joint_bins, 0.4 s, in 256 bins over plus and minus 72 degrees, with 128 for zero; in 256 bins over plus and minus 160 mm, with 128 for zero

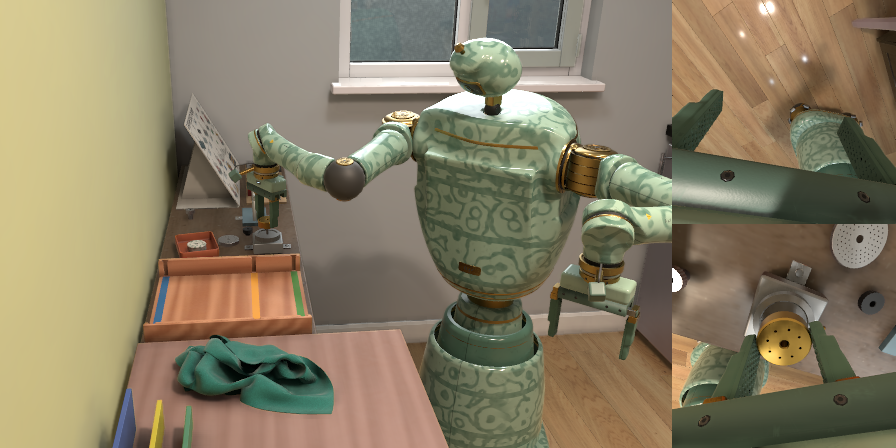R joints 97 -12 87 120 55 116 47, 350 -490 81, -1 -1 -100, -23 -97 1, 48. L joints 107 62 -86 91 133 -120 70, 538 390 139, 0 0 -100, 0 -100 0, 110. Torso joints 222. Camera 1647 638 779, -76 -53 -38, -58 81 2

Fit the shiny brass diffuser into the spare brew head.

122 128 130 127 135 128 129 88 128 128 128 128 128 128 128 255 128
